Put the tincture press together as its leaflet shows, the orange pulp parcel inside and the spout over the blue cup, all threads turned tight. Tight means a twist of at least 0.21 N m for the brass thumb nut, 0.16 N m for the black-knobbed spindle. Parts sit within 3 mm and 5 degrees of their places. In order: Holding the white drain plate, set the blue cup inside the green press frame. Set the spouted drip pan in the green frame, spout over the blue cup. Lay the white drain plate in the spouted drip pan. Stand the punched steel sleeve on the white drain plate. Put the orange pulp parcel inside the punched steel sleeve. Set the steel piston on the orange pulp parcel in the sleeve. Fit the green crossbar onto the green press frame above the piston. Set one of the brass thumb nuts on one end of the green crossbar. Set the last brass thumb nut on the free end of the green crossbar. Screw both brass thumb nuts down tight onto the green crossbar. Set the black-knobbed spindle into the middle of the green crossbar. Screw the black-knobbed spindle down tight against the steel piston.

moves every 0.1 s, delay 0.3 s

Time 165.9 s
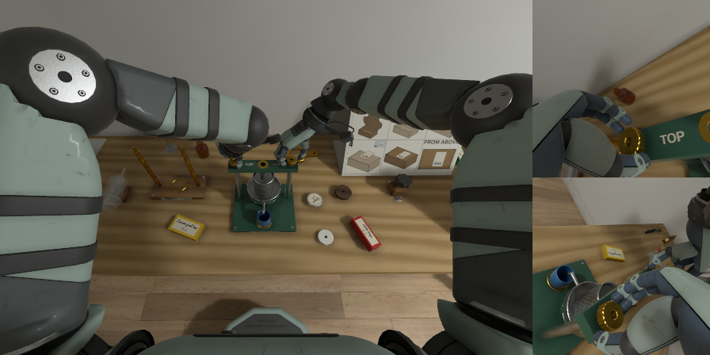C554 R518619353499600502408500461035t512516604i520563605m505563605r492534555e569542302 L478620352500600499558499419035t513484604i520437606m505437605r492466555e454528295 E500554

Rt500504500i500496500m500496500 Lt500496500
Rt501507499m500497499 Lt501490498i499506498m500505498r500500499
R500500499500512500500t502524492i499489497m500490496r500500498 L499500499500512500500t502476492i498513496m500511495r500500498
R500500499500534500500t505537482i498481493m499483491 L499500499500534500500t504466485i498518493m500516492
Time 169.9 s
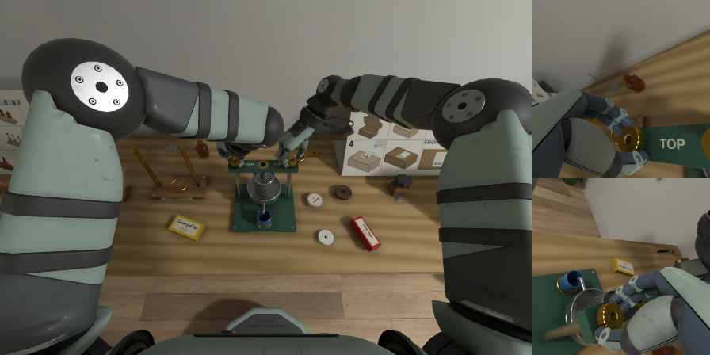C554 R518619353500600502412500452026t513519605i520559605m506558605r492534556e565544304 L478620352499600499567500426026t513480605i520442606m505442606r492466555e460531296 E500554

R499499498500534500500t505537481i497480493m499481491r500500497 L499500499500534499500t504466484r500500497
R499499498500549500500t504532485i497482494m499484493e532483483 L499499499500550499500t504466485i498517494m499518492e448489495
R498499498500554500500t503525490i497486496m499486495r500500498 L499499499501554499500t504468486i498516494m500516493r500500498
R498499499500555500500t504526490i497485496r500500498 L499499499501554499500t503472488i498515495m501515494r500500498
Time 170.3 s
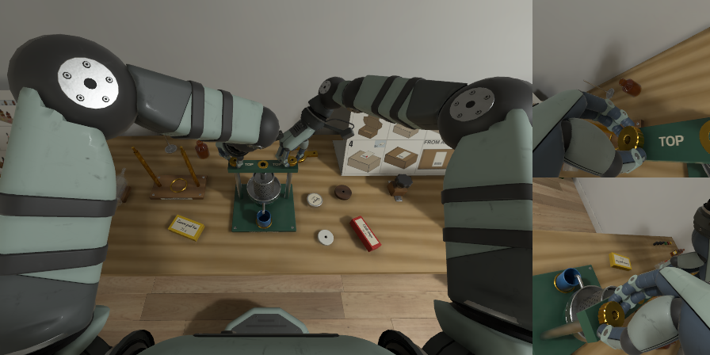C554 R518619353500600501406500465020t513523604i521557605m505556604r492534554e566543303 L478620352499600498556499417021t513478604i520445605m504444605r492466554e458530295 E500554

R498499500500555500500t504525490i497487496m501487495r500500498 L499499500500555500500t501476492i498512497m502512496r500500498
R499499500500554500500t504523492i498488497m501489496r500500498 L500500500500556500500t500481494i499510498m502509497r500500498
R499499500500555500500t503519494i499490498m501492497r500500498e482487498 L500500499500556499500t499484495i499508498m501508497r500500498
R499500500500555499500t502516495i499492498m500493497r500501498 L500500499500555499500t499488497i499506498m500506498r500500498
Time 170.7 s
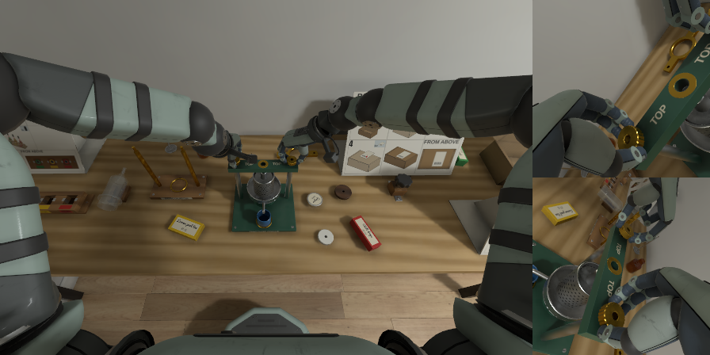C554 R518619353500600501410500544021t512523604i520557605m504556605r492534551e578535296 L478620352499600499479499402021t514478604i520444605m504445605r492466551e435526293 E500554

R500500499500554499500t502513496i499494498m500495498r500501498 L500500499501555500500t499491498i499504499m500505499r500499498
R500500499501554500500t502511498i499495499m500496499 L500499499501555500500t499492498m500504499
R500499500501555500500t502513497i499494498m500494498r500501499 L500500499500555500500t499490498i499505499m500505499
R500499500500556499500t503519494i498491498m500492497 L501500499500555500500t499486496i499508498m500508497r500499499
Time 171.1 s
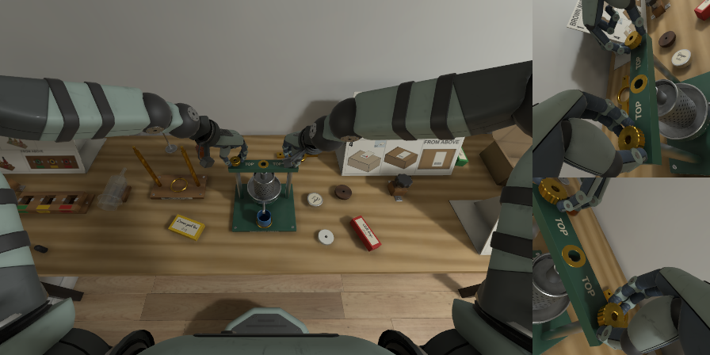C554 R518619353500600500471500596022t512521604i520557605m505556605r492534549e572529294 L478620352499600499414499449022t513479604i520444605m505444605r492466549e421533292 E500554

R500500500500556499500t504522493i498490497m500491497r500501499 L501500499500555500500t499484495i499509497m500509496
R500499499500544500500t502511497i499495499m500496498 L501500499500544500500t499492498i499505499m500505498
R500499499500523500500t501500500i500501500m500501500r500499500 L501499499500522501500t500501500i499500500m500500501r500501501
R500499499500494500500t500499500e505501502 L501499498500493501500i500499500m500499500
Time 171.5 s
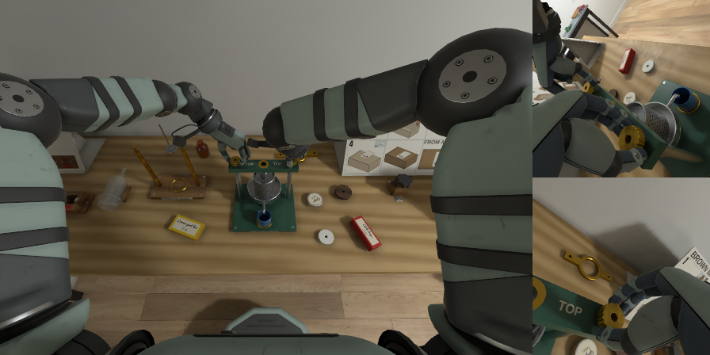C554 R519619353500600500550500587022t512521604i520556605m505556605r492535548e548529296 L478620352500600500404500529022t513478604i520443606m505443606r492465547e429540300 E500554

R500499499500467500500i500502500m500501500 L501499498500466500500t500502500
R500500499500451500500t501500500i500502500m500501500 L501499499500450500500i500499500m500499500e466482483
R501500498500446500500t500499500m500502500 L501499499500445501500t500502500m500499500
R501500498500445500500t499495500i500505500m500506500r500500501 L501499498500445501500t500505500i499495500m500495500
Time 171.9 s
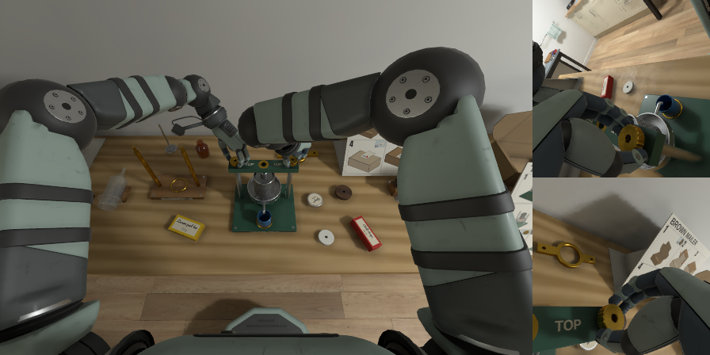C554 R518619353500600500563500578025t511519605i520557605m505557605r492535547e539533297 L478620352500600500410500544026t513480604i520441606m505442606r492466548e435544303 E500554

R501500499500445500500t500493500i500508500m500510500r500500504 L502499499500445500500t500508500i499491499m500491499r500500503
R501500500499445500500t500492500i500509500m500510500r500499505 L501500500500445500500t500509500i499490499m500490499r500501505e494488489
R501500500499445501500m500506500r500499505 L501500500500446500500t500506500i500494500m500494499
R501500499500444501500t500503500i500498500m500497500r500500504 L500499500500445501500t500497500i500504500m500504500r500500504
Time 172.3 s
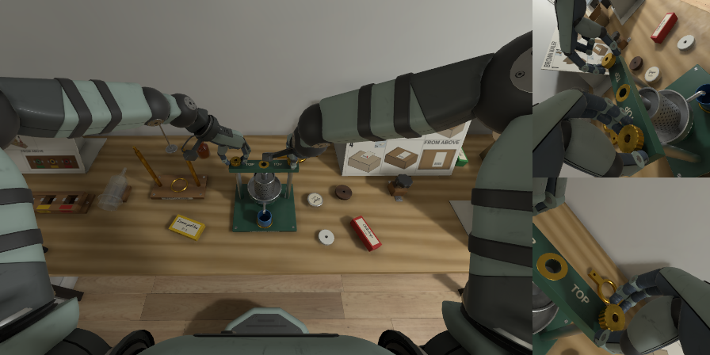C554 R518619353501600501488499599032t512516605i520561605m505561605r492534548e561527295 L478620352499600499407499464032t513483604i520438606m505439606r492466548e422536295 E500554

R501500499500444501500r500500503 L500499500501445501500r500500503
R501499499500445500500m500495500 L501499500501445500500m500505500
R500499499500445500500 L500499500501445500500
R499500499500445500500 L499499499500445500500
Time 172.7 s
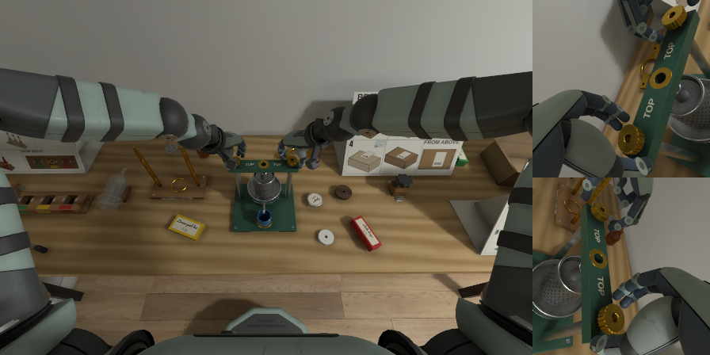C554 R518619353500600501419500558041t512512605i520566605m505566605r492534554e578532294 L478620352499600498463498407041t513488604i520434605m505434605r492466554e425529292 E500554

R499500498500445500500 L500500499500445500500e557516511
R499500498500457500500t500503500i500497500m500497500 L500500499500456500500t499498500i500503500m500504500
R499500498500479500500t500505500i500495500m500495500 L500500498500478500500t499496500i500504500m500505500
R499499497t500505500 L500499497500494500500i500504500m500505500
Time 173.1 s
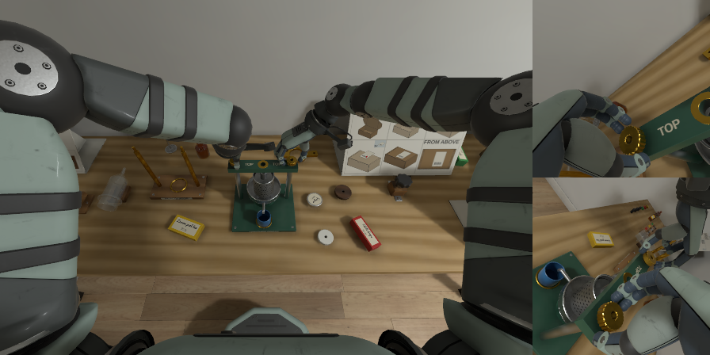C554 R518619354500600502402500479035t512515605i520564605m505563605r492534555e572539300 L477620352500600499542499409035t513484604i520437605m505437605r492467555e448527294 E500554

Rt500505500i500495500m500495500 L499499497t500496500i500504500m500505500
R500498497500500500500t500502500i500499500m500499500 Lt500501500i500504500
Rt502517495i499493498m500493497r500500499 L499500499500499500500t501493499m500504499
R499500499499512500500t504528489i498487496m500488495r500500497 L500500499500511500500t502475492i499510497m500511495r500499498
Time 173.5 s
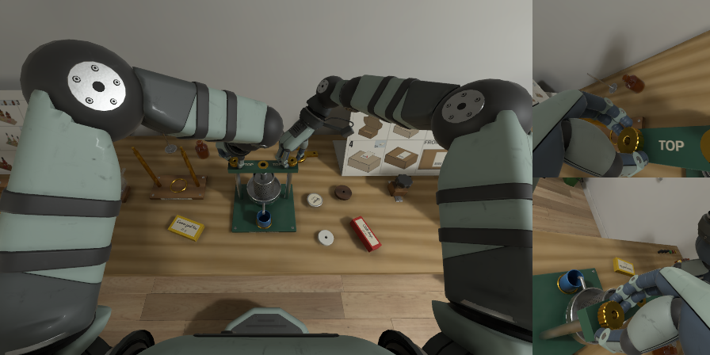C554 R518619353499600502412500452027t512519605i520559605m505559605r492534555e565544304 L478620352500600499567499426028t513482604i520441605m505442605r492467555e459531296 E500554

R499499499500534500500t504530487i498486495m500486494 L500500499500534500500t504461482i498517494m499518491r500500497
R499498498500550499500t504530487i498484495m499485494e532483483 L499499499500550500500t505459478i498519492m499519490
R498499498500554499500r500500498 L498499498500555500500t505459478i498520492m499521490r500500498
R498499499500554500500t505532486i498483494m499484493r500500498 L498499499500555499500t504461480i497519493r500500498
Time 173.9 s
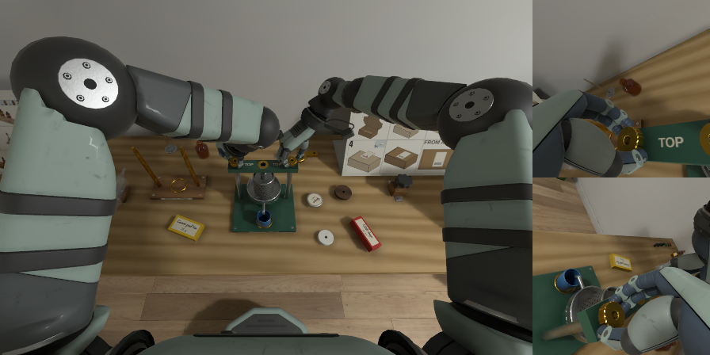C554 R518619353499600501407500464021t512523604i520557605m505557604r492534553e566544303 L478620352499600499557499418022t513479604i520445605m505444605r492466554e457531296 E500554

R498499499500555500500r500500498 L499499500500555499500t503466484i497516494m499518492r500500498
R499499499500555500500t505530487i497485495m500486494r500500498 L500499499500555499500t503470488i497512496m495516494r500500498e451517497
R499499499501555500500t505526490i497488497m500488496r500500498 L499499499500555499500t502478493i499508498m497512496r500500498
R499499500501555499500t505522492i498490497m500490496r500501498 L499499500501555499500t502485496i499505499m500508497r500500498
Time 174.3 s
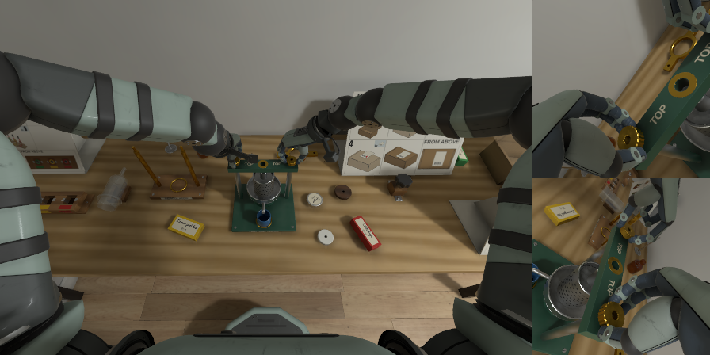C554 R518619353500600500410500543021t511523604i521556605m505556604r492534551e579536296 L478620352499600498480498402021t512478604i521446605m509444605r492466551e435527293 E500554

R499499500500554499500t505520493m500491497 L499499500501556499500t500489497i499503499m501506498r500499498
R499499500500555500500t504518495i499491498m500492498r500501499e445496508 L500499500500556500500t499491498i499502499m500504498
R500499500501555500500t503516495i499492498m500493498r500501499 L500500500500555500500t498492498
R500499500501555500500t503517495 L500499499500555500500t498489497i499505499m500506498r500499499
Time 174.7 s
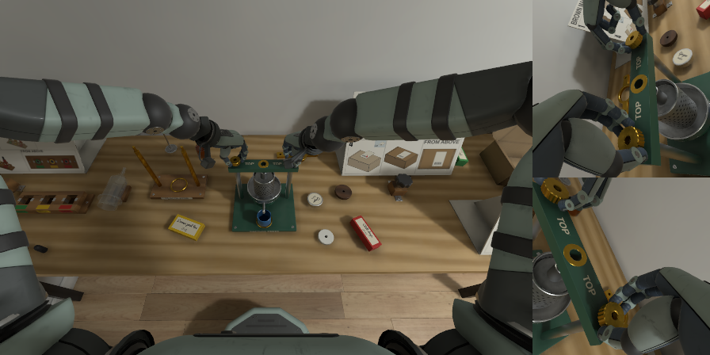C554 R519619353500600500470500595021t512522604i520557605m505556605r492534549e572529294 L478620352499600499414499448022t514479604i520445605m505444605r492466549e420533292 E500554

R500499500500556499500t503517495i499493498r500501499 L500499499500555500500t499481495i499509498m500510497
R500499500500544500500t502509498i499497499m500497499 L501499499500543500500t499491498i499505499m500505498r500499500
R500499500500522500500t500501500i500501500m500501500r500499500 L501499499500522500500t500501500i500500499m500501500r500501501
R500499499500495500500t501500500r500499501 L501499499500494501500t500502500i500499500m500500499
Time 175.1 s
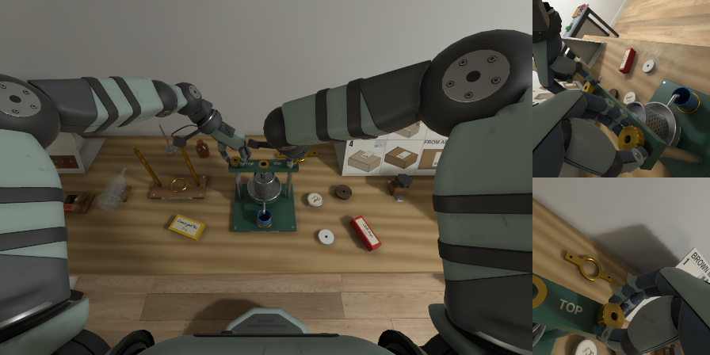C554 R519619353500600501549500587022t512521604i520556605m505556605r492535547e549529297 L478620352500600500404500528023t514479604i520443605m505443605r492465547e428540300 E500554

R500499499500468500500t501500500i500501500m500501500 L501499499500466501500t500502500m500500499
R500499499500451500500i500502500m500501500 L501499499500450501500t500502500i500499500m500500499
R501500498500446500500t501500500m500501500 L501499499500445500500i500499500m500499500e467484481
R501500498499445500500t500496499i500505500m500505499 L501499499500444500500t500505500i500495500m500495500
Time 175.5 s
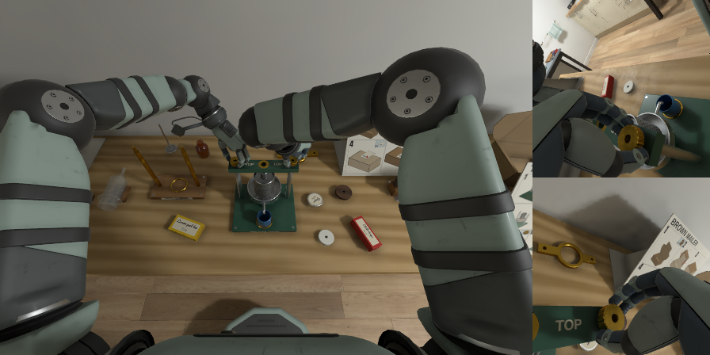C554 R518619353500600501562499578025t511519605i520557605m505557605r492535548e539533297 L478620352500600500410500543026t514480604i520442605m505442605r492465548e435544303 E500554

R501500499499445500500t501492500i500508501m500509500r500499503 L501500499500445500500t499507500i500492500m500491500r500500503
R501499500500445501500t501491500i500510500m500510500r500499505 L501500500500446501500t499508500i500491500m500491500r500501505
R501500500500445501500t501494500i500507500 L501499500500446501500e509487496
R501500500500444501500t500503500i500498500m500498500r500500504 L501499500500445500500t499498500i500503500m500503500r500500504
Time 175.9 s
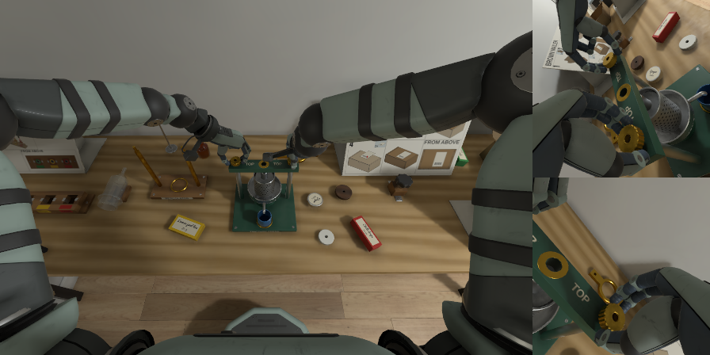C554 R518619353501600500487500599031t512517604i520560605m505560605r492535548e561527295 L478621352500600499407499463032t514483604i520439605m505439605r492466548e421536295 E500554

R500500499500444501500r500500503 L500499500501445500500t499496500r500500503
R500499499500445500500 L500499500501445501500
R501499499500445500500 L500499500500445500500
R500500499500445500500 L500499500500445500500t500499500
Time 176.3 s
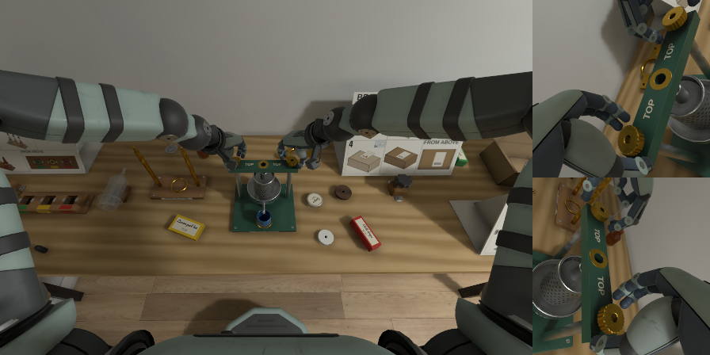C554 R518619354500600501419500558041t513512604i520566605m505566605r492534554e578532294 L478621352499600498463498407041t513488604i520434605m505434605r492466554e424530292 E500554

R500500498500445500500 L499500499500445501500
R499500498500458500500t500503500i500496500m500497500 L499500498500457500500t500498500i500504500m500503500
R499500498500479500500t500504500i500494500m500495500 L500500498500478500500t500496500i500505500m500505500
Rt500504500 Lt500496500i500505500
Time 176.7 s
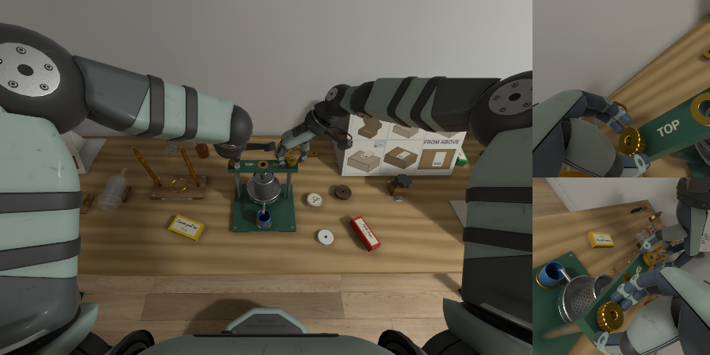C554 R518619354500600502402500479036t512515604i520563605m505564605r492534555e572539301 L478620352499600498542499409036t513485604i520437605m505437605r492466555e447528295 E500554

R499498496t500504500i500499500m500495500 L499499497500499500500t500496500i500505500m500505500
Rt500504500m500496500 Lt500496500m500504500
Rt500502500 Lt500496500i499501500
Rt501515496i499491498m500494498r500500499 Lt500493499i499505499m500503499
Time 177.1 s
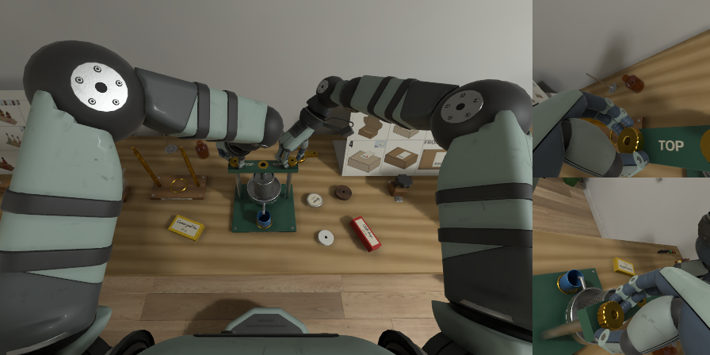C554 R518619353499600502412500452028t513519605i520559606m505559605r492534555e565545304 L478620352499600498567499426028t513482604i520442605m505441605r492466555e459531296 E500554

Rt503525491i498485496m500489495r500500497 Lt502477492i498513496m499511495r500499498
R499499499500504500500 L500499498500504500500t503471489i498516495m499514494r500500497
R499499499500523500500t503526490i498486496m500488495 L499499499500523500500t503474490i498514495m500512495
R499499499500543500500m500488495r500500498 L499499499500543500500t503475491m500513495r500500498e455489496
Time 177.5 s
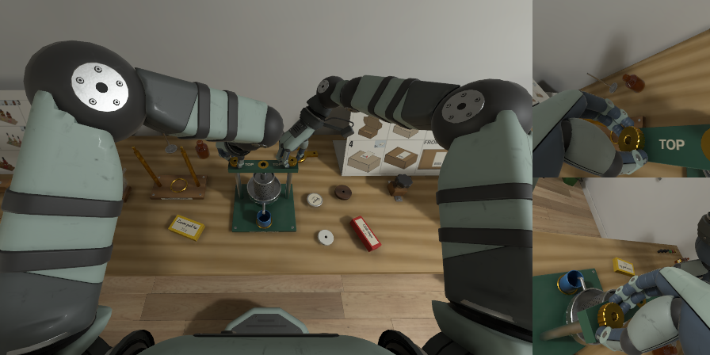C554 R518619353499600501412500452023t512521604i520557605m505557605r492534555e565544304 L478620352499600498567499426024t513480605i520444605m505443605r492466555e459531296 E500554

R499499499500553500500t502524491r500500498 L499499499501553499500i498513496r500500498
R498499499500555500500t502522492i498487496m500490496r500500498e525484483 L499499499500555499500t502478493i498512497m500511497r500500498
R499499500500555500500r500500498 L499499499500555499500t501482494i498510497m500509497r500500498
R499499500500554500500t503523491i499488496r500500498 L500500499500555499500t500484495i498509497m501507497r500500498
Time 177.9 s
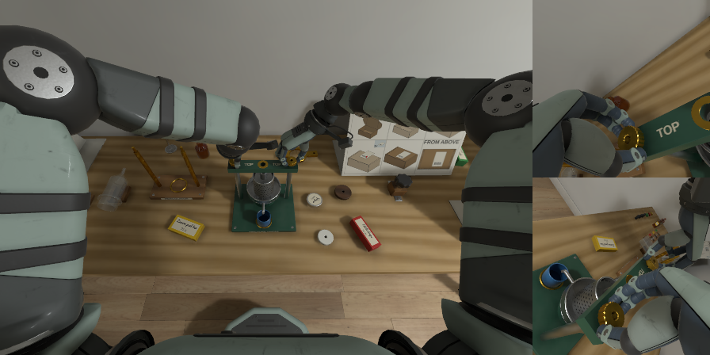C554 R518619353500600501400500494021t513522604i520557605m505556604r492534552e571540301 L478620352498600498530499404021t513478604i520445605m505444605r492466552e450528295 E500554

R499499500500554499500t504524491r500501498 L500500499500555499500t500486496m501507497r500500498
R499499500501555499500t504522492i498489496 L500499499500556500500t500487497i499507498m501506498r500499498
R500499500501555500500t504521493i498491497m500491496r500501499 L500499499501555500500m500506498
R500499500501555500500t504520494m500492497r500501499e450495506 L500499499501555499500t500483495i499509497m500508497
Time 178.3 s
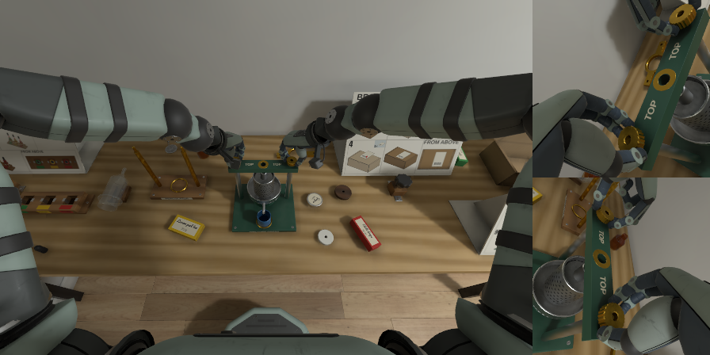C554 R518619353500600500428500569021t511522604i521556605m505556604r492534549e578533295 L478621352499600498450498413022t513479604i520444605m505444605r492466550e425530292 E500554

R500499500500554500500 L500499499500555499500t500481494i499510497r500499499
R500499500500555500500t503521493i498490497m499491497r500501499 L500499499500555500500t500481494i498511497m500509497
R500499500501556500500 L501499499501555500500t500479493i498512497m500511496
R500499500501552500500t503517495i498493498m500493498 L501499498501552500500t500483495i498510497m500509497
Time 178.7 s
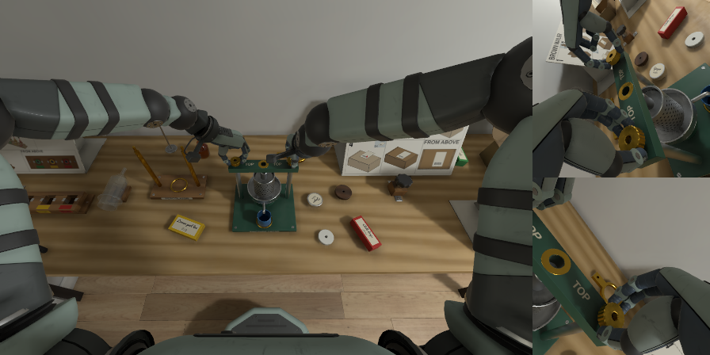C554 R519619353500600500501500600022t512522604i521556605m505556604r492535548e563527295 L478620352500600499402500478022t513479604i520444605m505444605r492465548e421536295 E500554

R500499500500533500500t501506499i500498499m501498499 L501499498500533501500t500494499i500504499m500503499
R500499500500510500500t501500500i500501500m501500500 L501499499499509501500t500501500i500500499m500500499
R501499499500481500500t501500500m500501500 L501499499500479500500i500499500
R500499499500457500500t501500500i500501500m500501500 L501499498500456500500t500501500m500499500
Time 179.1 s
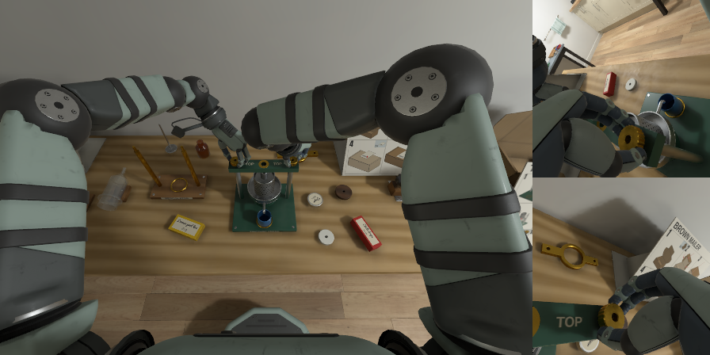C554 R519619353500600501569500572022t511521604i520556605m505556605r492536547e540532297 L479620352500600500415500552022t513478604i521444605m505444605r492464547e434544303 E500554

R500499499500447500500i500502500m500501499 L501499498500447501500t500501500i499500500e464483481
R501500498499445500500t500498499i501504500m500503499 L501499499500445501500t501503500i500498500m500497500
R501501499499444501500t500494500i500507501m500508500r500499503e562501497 L501499500500445500500t500506500i500493500m500494500r500501503
R501500500499444501500t500491500i500510501m500513501r500498505 L501500500500445500500t500509500i499489499m500489499r500501504
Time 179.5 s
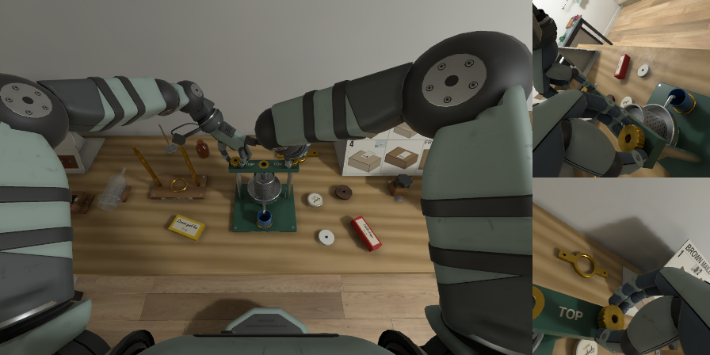C554 R519619353501600501538499592026t512518605i520557605m505558605r492536547e545529296 L479620352500600499401500516026t513480604i521442606m506441605r492464547e430541300 E500554

R501500500500445501500m500509501r500498506 L501500500500445501500i499491500m500492500r500501505
R500499499500445501500t500501500i499499500m500498500r500499505 L501499500501445501500t500499500i499501500m500501500r500501505
R501499499500445501500t500504500m500494500r500500504 L501498499501445500500m500505500r500501504
R501500499500445501500 L500499499500445500500
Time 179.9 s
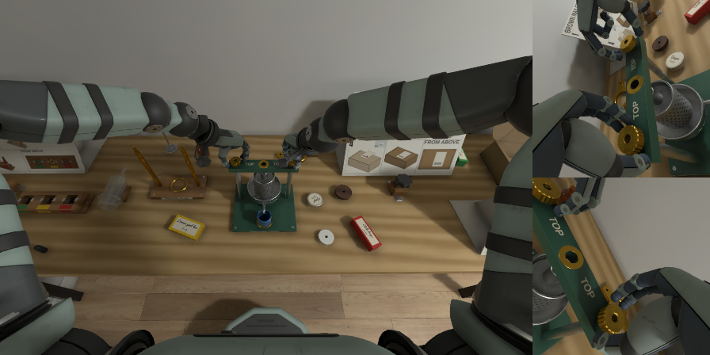C554 R518619353501600500458500591041t512512604i521566606m505567605r492534550e569528294 L478621352499600498422498438041t513487604i520434605m506433605r492465550e419535293 E500554

R500500499500445500500 L500500500500445500500
R500500500500444500500 L500499501501445501500r500500501
R500500499500445500500 L500499500500445501500
R499499498500449500500t500501500i500498500m500498500 L500500499500448500500i500502500m500501500
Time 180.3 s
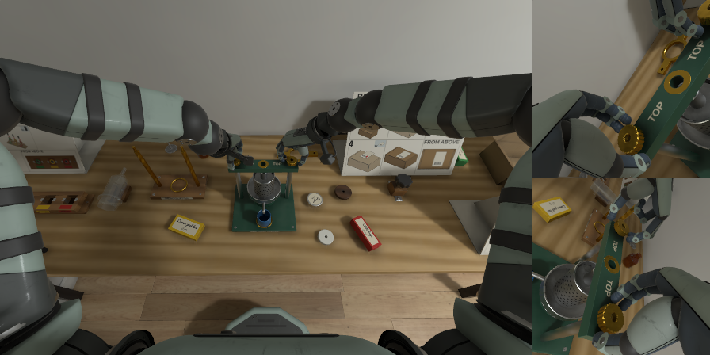C554 R518619354500600501405500531036t512515604i520563606m505563605r492534555e578534296 L478620352499600498492498400036t513485604i520436605m506436605r492466555e431528293 E500554

R499499497500468500500t500504500i500494500m500495500 L500500498500467500500t499496500i500505500m500505500
R499499497500488500500 L499500497500487500500i500505500
Rt500504500i500494500m500495500 L498499497t500496500i500506500m500505500
R499499497500500500500t500504500i500499500m500496500 Lt500496500m500505500
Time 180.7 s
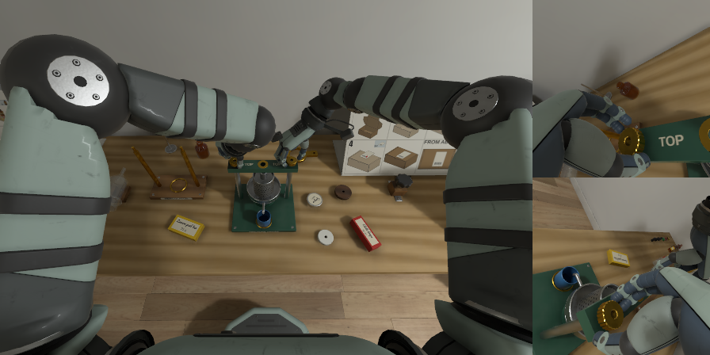C554 R518619353500600502410500456034t512515604i520562606m505562605r492534555e567543303 L478620352499600499563499423034t513484604i520437605m506437605r492466555e456530296 E500554

Rt500504500 L500499499500500500500t500495499i500502499m500502499
R500500499500503500500t501509498i499494498m500497498 L500500499500503500500t501483495i499508497m499507497r500500498
R500500499500522500500t503525491i498485495m499489495r500500498 L500500499500523500500t503472489i498514495m499512494e477495500
R499499499500543500500t505537482i497478492m499482491 L499499499500544500500t503470487i498515495m499514494r500500497
